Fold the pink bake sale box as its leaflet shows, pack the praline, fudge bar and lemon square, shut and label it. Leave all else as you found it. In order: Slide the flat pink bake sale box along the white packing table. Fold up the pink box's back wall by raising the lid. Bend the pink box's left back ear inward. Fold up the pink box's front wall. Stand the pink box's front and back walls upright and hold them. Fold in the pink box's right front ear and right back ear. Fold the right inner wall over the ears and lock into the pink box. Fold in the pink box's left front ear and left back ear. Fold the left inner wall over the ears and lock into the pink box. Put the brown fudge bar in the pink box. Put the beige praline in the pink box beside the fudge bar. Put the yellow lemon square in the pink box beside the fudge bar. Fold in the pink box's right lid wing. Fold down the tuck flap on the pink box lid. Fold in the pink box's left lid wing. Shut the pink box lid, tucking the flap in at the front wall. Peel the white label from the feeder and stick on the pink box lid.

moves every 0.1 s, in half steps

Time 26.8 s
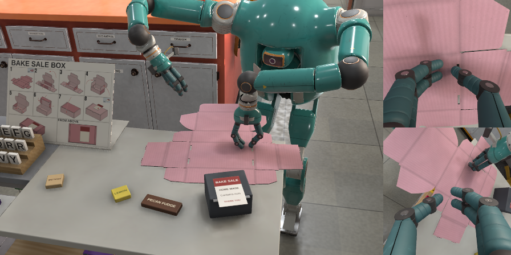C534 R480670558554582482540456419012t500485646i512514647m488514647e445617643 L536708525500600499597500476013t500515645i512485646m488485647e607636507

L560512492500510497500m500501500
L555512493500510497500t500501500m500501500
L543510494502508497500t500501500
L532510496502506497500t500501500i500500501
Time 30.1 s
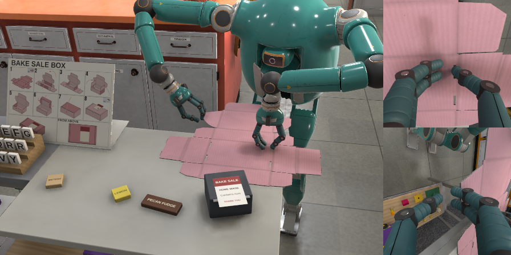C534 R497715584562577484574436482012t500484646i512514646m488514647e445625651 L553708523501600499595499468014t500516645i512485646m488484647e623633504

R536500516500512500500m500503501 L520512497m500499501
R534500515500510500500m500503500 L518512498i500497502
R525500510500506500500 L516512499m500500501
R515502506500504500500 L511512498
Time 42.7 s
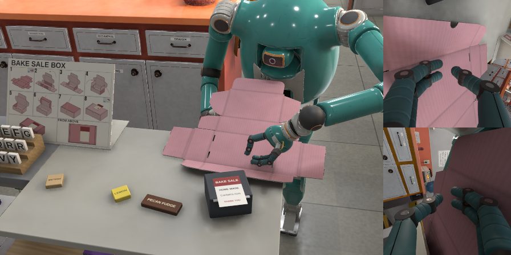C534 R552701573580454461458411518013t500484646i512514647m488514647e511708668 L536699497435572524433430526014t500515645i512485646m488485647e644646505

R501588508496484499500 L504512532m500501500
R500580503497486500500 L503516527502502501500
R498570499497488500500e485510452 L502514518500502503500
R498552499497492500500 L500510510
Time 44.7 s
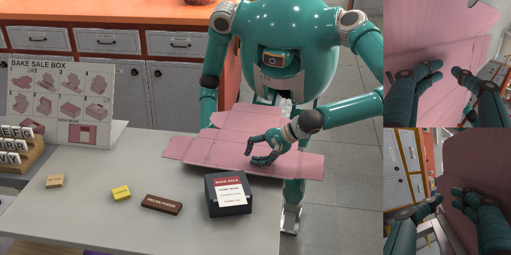C534 R552721573584453472456412515013t500484646i512514647m488515647e509711655 L536705502434571526434429526013t500515645i512485646m488485647e645649506

R492460487504512501500 L500522497500498500500e497508500
R491440479506516502500 L501520498
R488428469509520504500 L503522500
R483428458510524507500 L500520500i500495502m500495501
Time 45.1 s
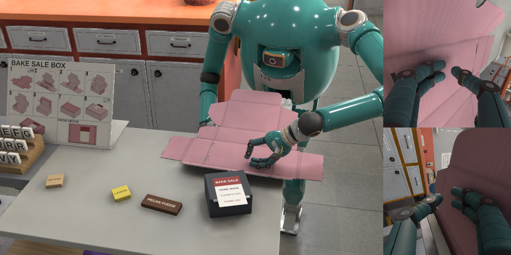C534 R550709568581456460459410516013t500484646i512514647m488514646e510710662 L536707502434571525434429526007t500515645i512491645m488491645e645650506

R481432447510526510500e495490521 L499518502503500500500i500493503m500493502
R480442436516526512500e481492506 L500518503i500491503m500491502
R480452429523522512500 Li500491503m500490503
R479468426535518510500 Li500490503m500489503
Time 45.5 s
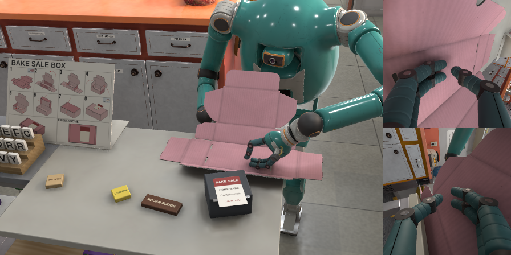C534 R545697556575469442470405512012t500484646i512514647m488514646e506708664 L536707501434571524434430525007t500515645i512491645m488491645e645650506

R478482425543514509500 Li500489503m500488503
R480498436549510511500 Li500488504m500487504
R483506448552508510500m500502501 Li500487504m500486504
R486508461549506508500e364430446 Li500487504m500485504
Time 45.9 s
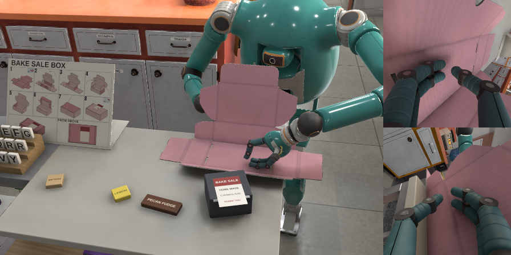C534 R542695542572496431477404481013t500484646i512514647m488514646e485702656 L536707501434571524434430525009t500515645i512489646m488489646e645649506

R491510469545506505500e369416435 Li500487503
R491510471544504504500e410434437 Li500487503m500485503
R495508469544506500500e463474446 Li500487503
R497508463546508498500e494500447 Lm500485502
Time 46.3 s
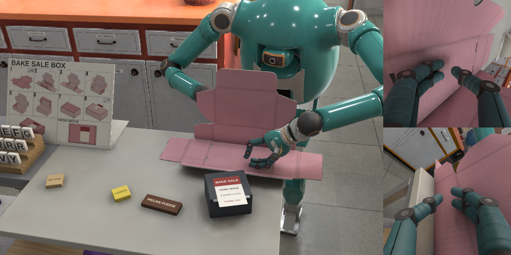C534 R541697537570520431479414454013t500484646i512514647m488515647e466690644 L536707501434571524434429525011t500515645i512487647m488488647e645649506

R498508459546510498500 Li500487502
R496508458544512497500 L506522502503500500500
R496510458538512498500 Lm500485503
R494510461533510499500 L506524502
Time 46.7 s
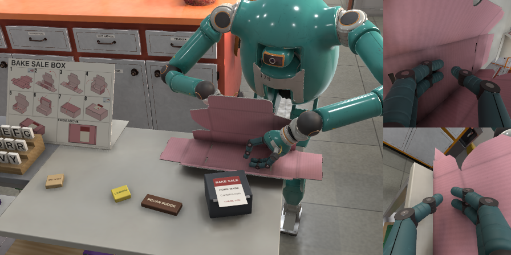C534 R540698529565538435473431433013t500484646i512514647m488514646e468691632 L535707502434571524434429525012t500515645i512486647m488486646e645649506

R495510469524506500500
R495510477517504500500
R496512485512504501500 Li500487502
Rm500507503
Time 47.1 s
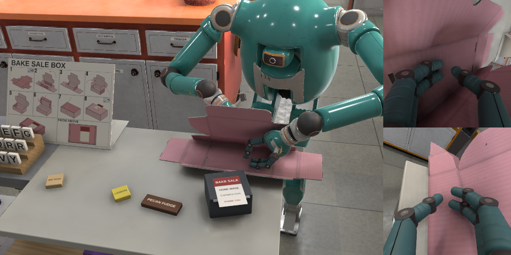C534 R540698525563546438471440426010t500484646i512514647m488509644e468690625 L535707501434571525434429525012t500515645i512486646m488486646e644649506

Rm500509504 Li500487503m500485504
Rm500510504
Rm500511505
R494512501m500512505
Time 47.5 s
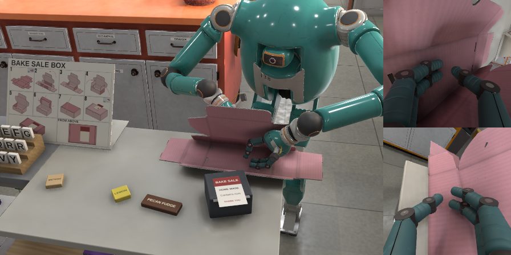C534 R540699525563547438471440426011t500484646i512514647m488510645e468690625 L535706501434570525434429525013t500515645i512485647m488485647e644650506

R495510511m500513505
R491504526m500512504
R487500542m500510503
R482504556 Li500488503m500487502
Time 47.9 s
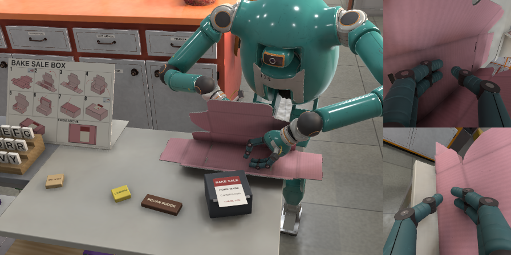C534 R538698532562547438471440425016t500484646i512514647m488520649e466689630 L535706501434571525434429525013t500515645i512485647m488485647e644649506

R477510562501498498500m500504500
R470518562m500501499
R466526562m500499499 Li500489502
R456526557501498498500m500497499 L506522502
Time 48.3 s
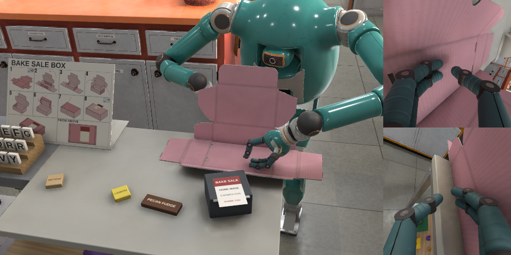C534 R531703546563547438471441425016t500484646i512514647m488521649e462684647 L535706501434571524434429525013t500515645i512485647m488485647e645649506

R448522551501494498500m500495499 L506520502m500487502
R435512539503488500500m500494498e475446549 L508512503
R421500532504480498500e479452532 L508502503
R415490523504474498500m500497499 L509494509501500496500i500491502
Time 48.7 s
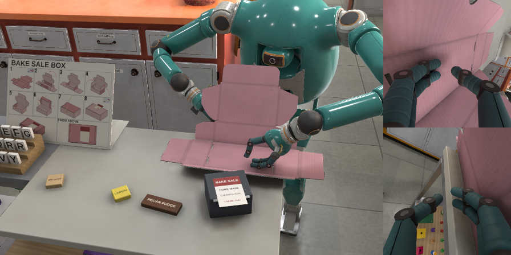C534 R516704554569548446478442421013t500484646i512514647m488516647e457673658 L536706502434571525433430525018t500515645i512480648m488480648e645649506

R416484518504470501500 L510488517499498492500i500494501m500492501
R426488518507464507500 L513488529497496488500i500498500m500496500
R440494518508460513500 L516492539493494483500i500505498m500504499
R458498514508466513500 L515496538494494481500i500508498m500509498
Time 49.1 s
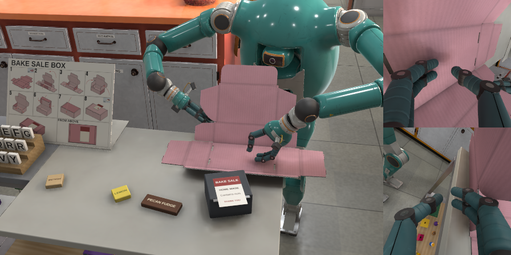C534 R501703558577555468504445416013t500484646i512514647m488515647e453667653 L539704508442579520425438525021t500516645i512479648m488477648e646642505

R471500509506476512500 L512498528496494485500i500508498m500510498
R486502505504486508500 L508500516i500505499m500507499
L504502505500500497500
L500502500
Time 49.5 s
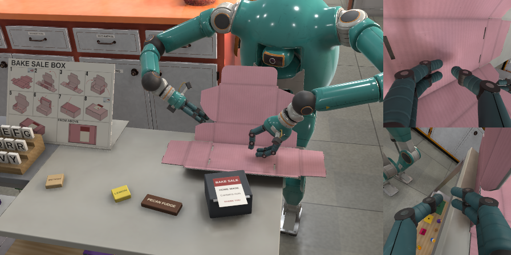C534 R498703560577559476513448416013t500484646i512514647m488515647e451665649 L541704511446582518422443524014t500516645i512485647m488485647e645639505

hold
hold
L500502500500498500500
L500506500500496500500
R496500502500498500500 L503514500500494500500
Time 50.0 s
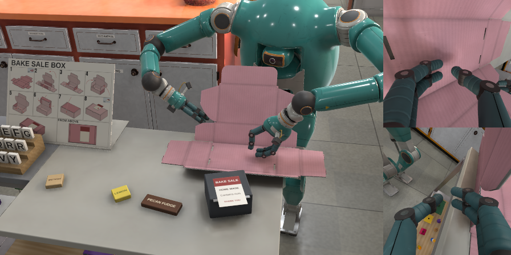C534 R498703560577559476513448416013t500484646i512514647m488515647e451665649 L540704511445582517421443523013t500516645i512485646m488485647e645639505

R493502503500496500500 L503522500499490502500
R493502503500494500500 L503522500499490502500
R495502504500494500500 L502518501500490500500
R494500505500494500500 L502514504
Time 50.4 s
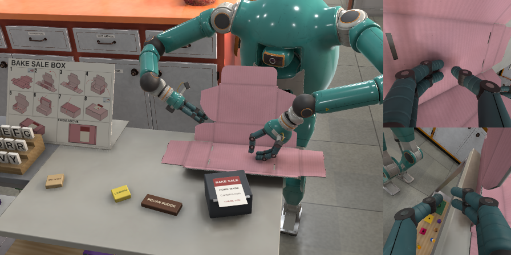C534 R497703560578559479517448416013t500484646i512514647m488515647e451665648 L541707511444582513420442518011t500516645i512487646m488487646e646640505

R492500504500494500500 L502514511500496500500i500498501
R492502501500494500500 L500512520m500496502e505526504
R493502503 L502510524501500498500i500495502e511562513
R496500502500496500500 L502510524i500494503m500493503e513582519
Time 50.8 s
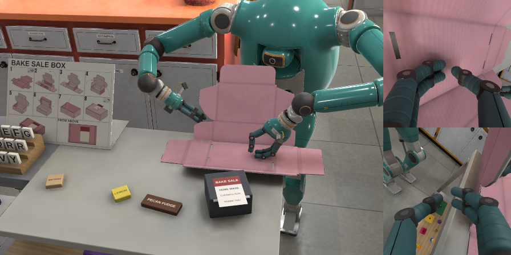C534 R496703561579559482520448417013t500484646i512514647m488515647e451665647 L541708514443582511420442517008t500516645i512490645m488490645e647646506

R496500502 L505510521i500493503m500492503e511580523
L506510516i500492503m500491503e509560519
L503510512i500491503e505538514
Li500491503m500490503e501520508
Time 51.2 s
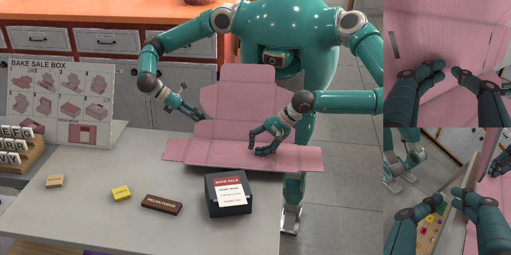C534 R495703562579559483521448417013t500484646i512514647m488514646e451665647 L541708517443582512420442517009t500515645i512489645m488489645e649658510

Li500490503m500489503
hold
Li500490503m500489503
Li500489504m500489504
R498502496 Lm500488504
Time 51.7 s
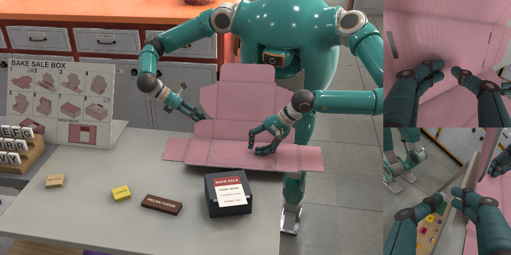C534 R495703562579559483521448417013t500484646i512514647m488514646e451665647 L541707517443582512420442517011t500515645i512487646m488488646e649658510

R496504492503498500500 L503514502i500489504
R492506480 L503518502i500489503m500488503
R489508467500498500500 L503520500501500498500
R487508453500498500500 L503522500i500488503m500487503
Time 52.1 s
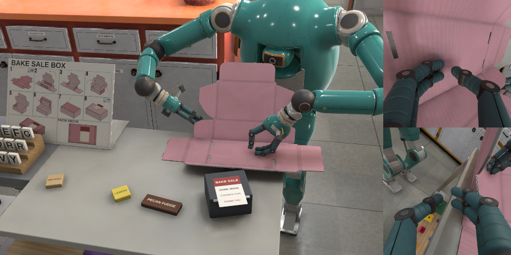C534 R494705557579559484522448417013t500484646i512514647m488514646e451667642 L541708517443581511420442517010t500515645i512488646m488488646e649658510

R485506442 L503522500m500486504
R486502433 Li500487504
R489500430 Li500486505m500485505
R497500429 Lm500484505
